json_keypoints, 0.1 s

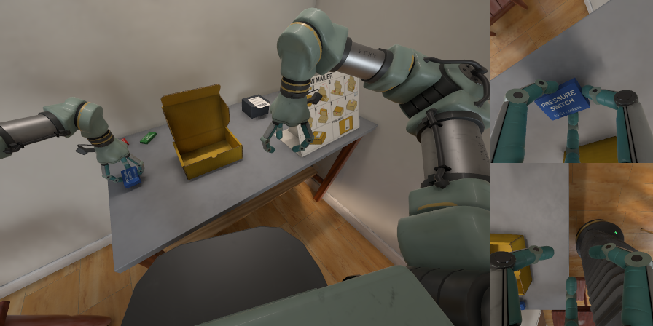R 426 -200 199, 0 0 -100, -98 18 0, 59, tips 0 -37 139, 33 19 139, -32 19 139. L 580 313 35, 0 0 -100, 94 34 0, 46, tips 0 27 144, 30 -14 145, -30 -14 146. Base. Camera 105 -17 503, 67 -15 -73, -22 -97 0
{"right": {"points": [426.5, -200.3, 319.1, 464.7, -207.1, 198.9, 387.2, -193.1, 199.2], "thumb": [0.0, -37.2, 139.5], "index": [32.5, 18.7, 139.2], "middle": [-32.2, 19.0, 138.8]}, "left": {"points": [579.5, 313.1, 155.3, 610.8, 324.5, 35.4, 549.0, 302.1, 35.1], "thumb": [0.0, 26.6, 143.9], "index": [30.1, -13.6, 145.5], "middle": [-30.1, -13.6, 145.8]}, "base": [0.0, 0.0, 0.000]}

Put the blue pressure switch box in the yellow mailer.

{"right": {"points": [426.1, -200.7, 319.1, 464.4, -207.4, 198.9, 386.9, -193.4, 199.2], "thumb": [0.0, -36.6, 138.9], "index": [32.4, 19.1, 139.3], "middle": [-32.5, 19.1, 138.9]}, "left": {"points": [579.1, 312.7, 185.0, 603.3, 321.3, 65.0, 555.2, 304.4, 64.9], "thumb": [0.0, 23.0, 142.7], "index": [11.8, -9.9, 140.0], "middle": [-11.1, -11.1, 139.7]}}
